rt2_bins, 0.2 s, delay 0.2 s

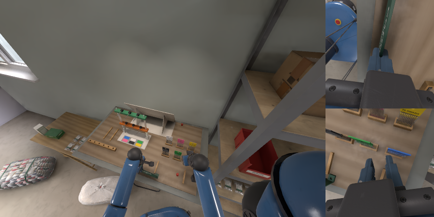R 387 -230 941, 48 -3 -88, -5 -100 1, 24. L 414 76 838, 0 0 -100, 85 -53 0, 4. Base. Head -12 44. Camera 111 -17 1673, 71 -14 -69, -20 -98 0

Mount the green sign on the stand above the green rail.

0 128 128 128 128 128 128 189 127 128 138 128 128 128 255 128 128 128 128 128
